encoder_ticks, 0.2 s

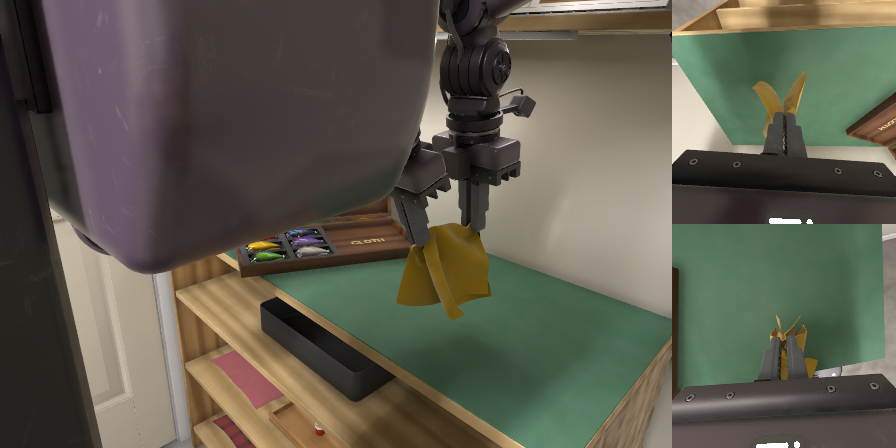R joints 103 8 -111 95 -71 2 8, 466 10 974, 16 -3 -99, -19 -98 0, 7. L joints 2 19 -46 134 2 -103 37, 363 31 976, 38 -8 -92, 20 98 -1, 2. Torso joints 788. Base. Camera -105 -283 1202, 66 66 -36, 71 -71 1
3219,2136,783,3134,1242,2067,2142,7,2073,2262,1523,3574,2069,876,2468,2,788,0,0,2048

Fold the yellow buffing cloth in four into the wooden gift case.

3219,2132,784,3130,1241,2068,2143,6,2068,2263,1527,3576,2070,878,2463,0,788,0,6,2053
